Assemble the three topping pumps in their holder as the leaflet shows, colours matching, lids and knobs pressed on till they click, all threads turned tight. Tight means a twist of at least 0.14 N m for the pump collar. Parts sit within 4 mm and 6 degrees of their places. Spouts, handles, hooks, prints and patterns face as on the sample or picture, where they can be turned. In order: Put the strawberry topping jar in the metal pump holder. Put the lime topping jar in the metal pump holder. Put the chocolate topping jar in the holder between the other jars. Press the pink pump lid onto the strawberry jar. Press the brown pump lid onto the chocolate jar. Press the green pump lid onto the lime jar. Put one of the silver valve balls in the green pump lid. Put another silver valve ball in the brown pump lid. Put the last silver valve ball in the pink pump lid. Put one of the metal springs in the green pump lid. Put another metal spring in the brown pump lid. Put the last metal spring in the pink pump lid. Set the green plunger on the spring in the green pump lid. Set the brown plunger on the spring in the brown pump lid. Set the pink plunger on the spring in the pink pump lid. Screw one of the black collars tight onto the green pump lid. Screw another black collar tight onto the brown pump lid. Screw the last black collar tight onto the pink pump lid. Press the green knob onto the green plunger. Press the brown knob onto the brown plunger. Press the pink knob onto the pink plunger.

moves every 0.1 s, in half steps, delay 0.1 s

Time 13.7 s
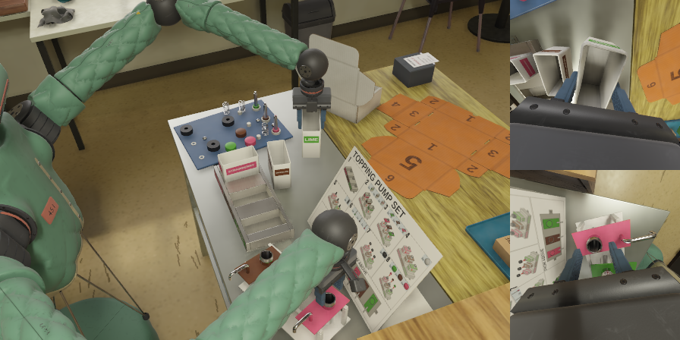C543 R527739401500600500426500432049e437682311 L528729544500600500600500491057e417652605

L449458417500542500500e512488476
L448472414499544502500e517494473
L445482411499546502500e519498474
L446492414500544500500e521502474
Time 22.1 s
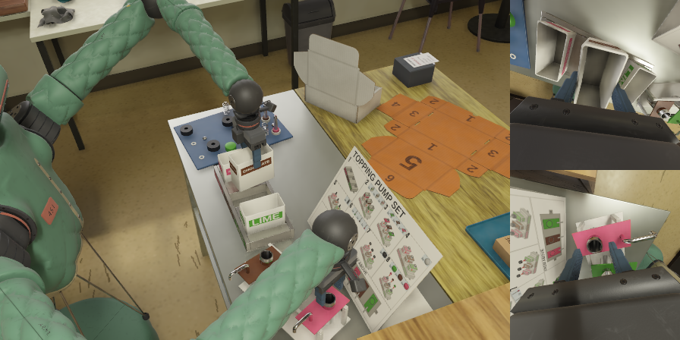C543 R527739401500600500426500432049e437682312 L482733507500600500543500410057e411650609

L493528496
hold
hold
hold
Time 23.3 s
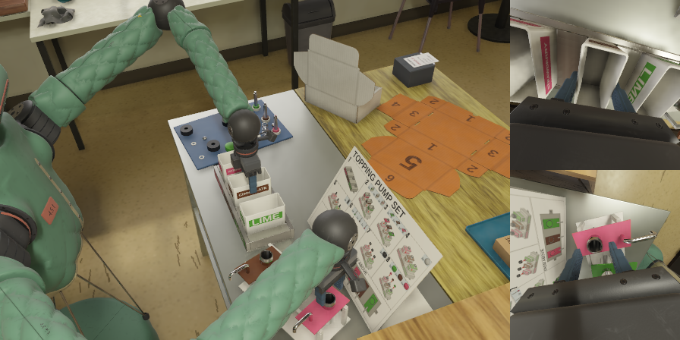C543 R527739401500600500426500432049e437682312 L480752505500600500533500406057e417658609

hold
R497518505 L498500501500500500515
R494538507
R495546505
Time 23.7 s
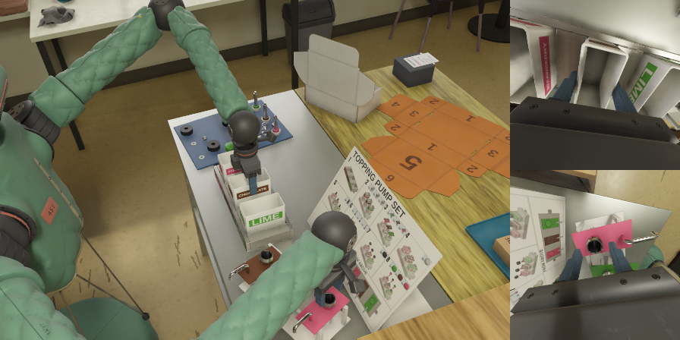C543 R527742402500600500426500432049e437682312 L480752505500600500533500406071e417659609

R498534501e513512512
R498518501
hold
hold
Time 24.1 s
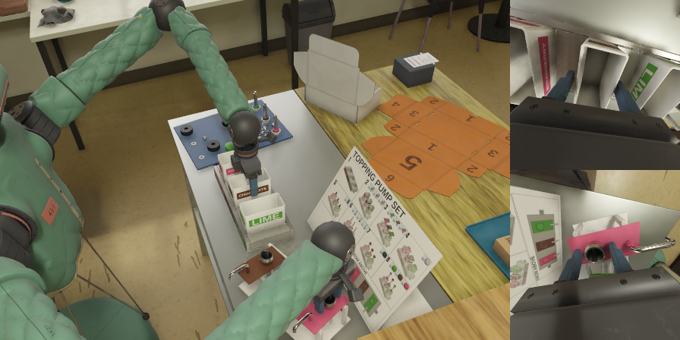C543 R527749402500600500426500432049e438684312 L480752505500600500533500406072e417659609

R498496501500500500478
hold
hold
hold
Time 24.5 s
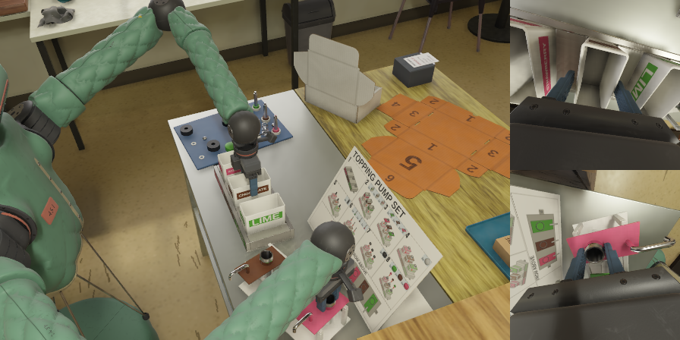C543 R527749402500600500426500432033e438685312 L480752505500600500533500406072e417659609

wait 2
R498496501498500499494
R498492501 L498492501
R498470501 L498470501
R498442501 L497444505
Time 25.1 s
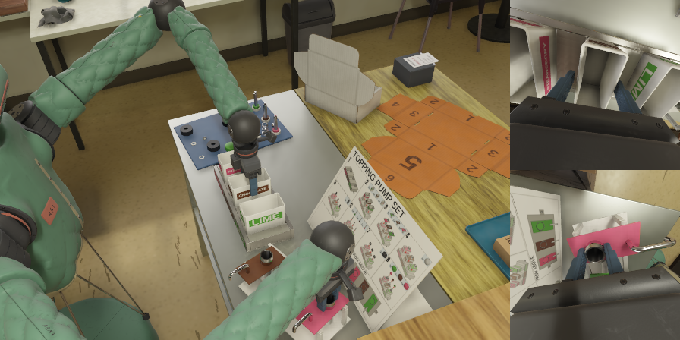C543 R527748402500600500426500432033e438684312 L480751505500600500533500406072e417659609

R498414501 L490422522e477474510
R495398505 L483412543e460470527
R489400520 L474420568e445482546
R484412539500502500500 L469438587e438498556
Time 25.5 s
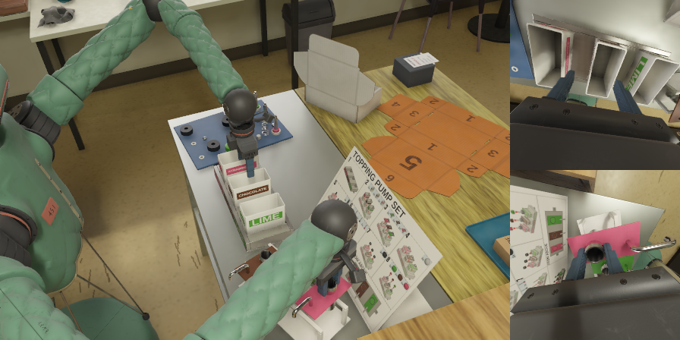C543 R527730402500600500426500432033e437679312 L478735511500600500533500406072e410653613

R475430564500506500500 L467456597e432510561
R469440579500508500500 L466466599e433514559
R462450589500508500500 L465472603e429520560
R461454595500508500500 L463476604e425524559
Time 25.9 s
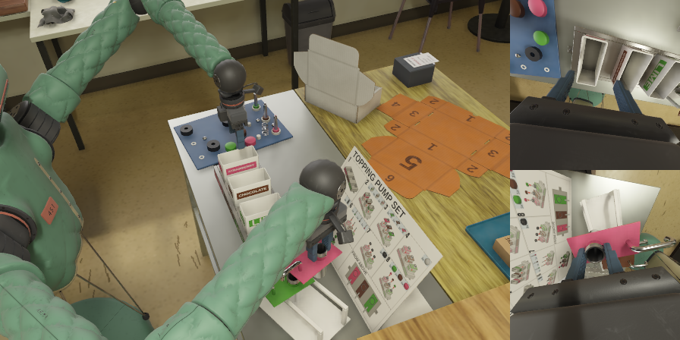C543 R521716416500600500423500436033e440672318 L471726532500600499533499406072e393653627

R458464597500508500500e536472559 L461484602e428530554
R457466601500508500500e537470563 L463486604e424534553
R458470599502508501500e537474565 L463490604e428536547
R460474599502508501500e536476567 L463494604e426540545
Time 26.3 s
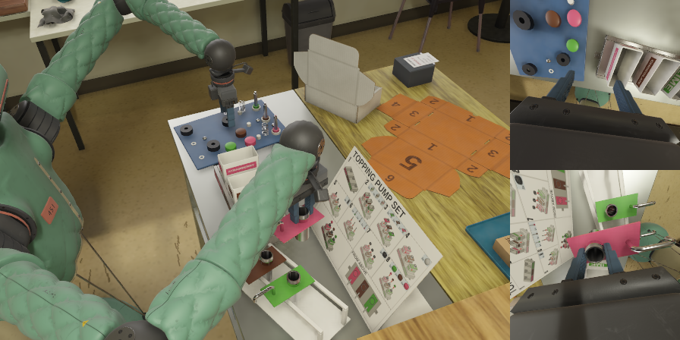C543 R513709437500600500420500440033e446665328 L463723554500600499533499406072e374658640

R460478599500508500500e537478572 L463496602e427542541
R458482597500510500500e537480574 L464498600e429544535
R458484599500510500500e536480577 L463500602e430546531
R457486600502508501500e533480581 L464502598e435544528
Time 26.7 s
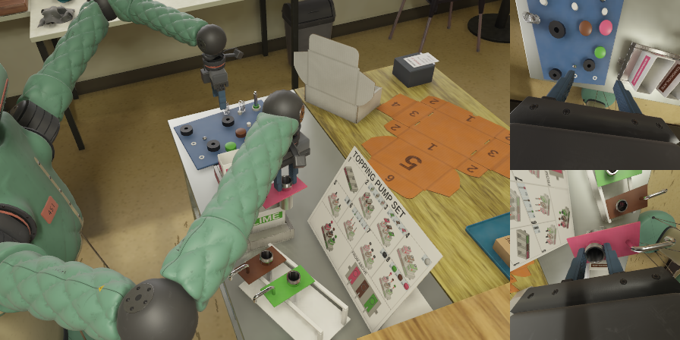C543 R504705459500600500416500446033e452659342 L456723576500600499533499406072e355668650

R458488599502508501500e532480583 L470504577e450534516
R458490597500508500500e530484584 L479502550
R458494597500510500500e528486590 L490498524
R460498597502510501500e526488591
